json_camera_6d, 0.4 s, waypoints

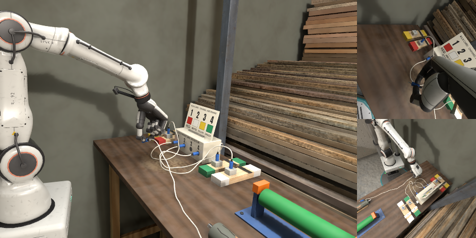R -139 102 1075, -11 99 1, 53 5 85, 0, tips 24 51 154, 26 79 156, 9 64 89, -15 61 80, -31 59 72. Base. Camera 443, 5 -97 -24
{"arm": {"position": [-0.139, 0.102, 1.075], "rotation": [-0.840, -0.100, 0.534, 0.531, 0.054, 0.846], "gripper": 0.000, "thumb": [0.024, 0.051, 0.154], "index": [0.026, 0.079, 0.156], "middle": [0.009, 0.064, 0.089], "ring": [-0.015, 0.061, 0.080], "little": [-0.031, 0.059, 0.072]}, "base": [0.000, 0.000, 0.000]}

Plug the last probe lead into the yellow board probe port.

{"arm": {"position": [-0.124, 0.058, 1.173], "rotation": [-0.837, 0.304, 0.454, 0.475, -0.008, 0.880], "gripper": 0.000, "thumb": [0.026, 0.060, 0.151], "index": [0.028, 0.071, 0.152], "middle": [0.009, 0.064, 0.089], "ring": [-0.015, 0.061, 0.079], "little": [-0.031, 0.059, 0.072]}, "base": [0.000, 0.000, 0.000]}
